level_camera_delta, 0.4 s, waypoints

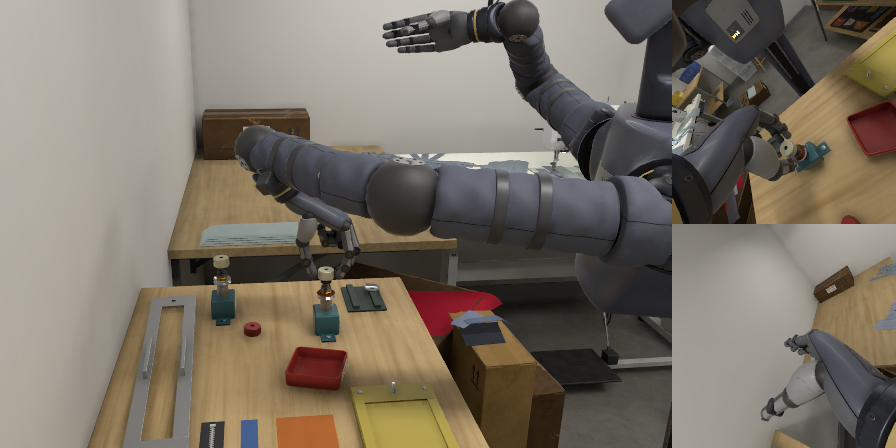R 118 84 1347, -96 17 -20, -20 4 98, 96, tips 15 -12 123, 21 106 124, 4 106 125, -13 107 122, -28 104 102. L -11 437 1021, 0 100 0, -100 0 -3, 29, tips 15 -25 124, 23 -68 125, 7 -68 126, -10 -41 66, -21 -39 59. Base. Camera 545, 0 33 94, 100 -1 0

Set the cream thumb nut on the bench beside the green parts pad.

R500500500 L500500500500500500488t500494500i500506500m500507500r500500500l500500500 B500500500
